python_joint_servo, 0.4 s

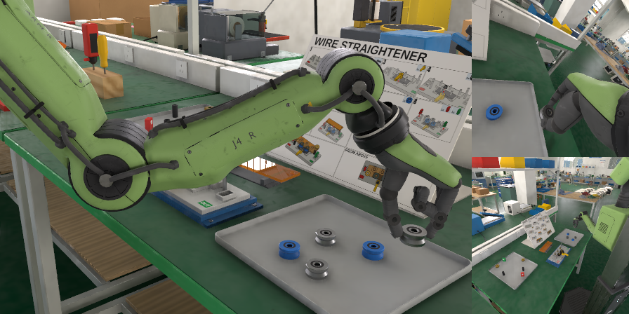R joints 31 3 85 -79 4, 643 -184 102, 0 0 -100, 100 -9 0, 15, tips 15 26 124, 15 67 125, 6 45 63, -11 43 56. Torso joints 732. Base. Camera 373 -762 423, 6 93 -35, 100 -7 1
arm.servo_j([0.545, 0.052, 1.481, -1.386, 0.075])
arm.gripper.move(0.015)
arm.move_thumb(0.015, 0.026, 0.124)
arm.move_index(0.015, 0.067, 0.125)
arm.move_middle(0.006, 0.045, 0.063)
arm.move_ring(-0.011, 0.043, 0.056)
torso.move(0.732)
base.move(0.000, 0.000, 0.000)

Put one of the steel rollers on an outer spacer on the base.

arm.servo_j([0.546, 0.056, 1.488, -1.391, 0.078])
arm.gripper.move(0.000)
arm.move_thumb(0.016, 0.042, 0.120)
arm.move_index(0.017, 0.051, 0.121)
base.move(0.000, 0.000, 0.001)
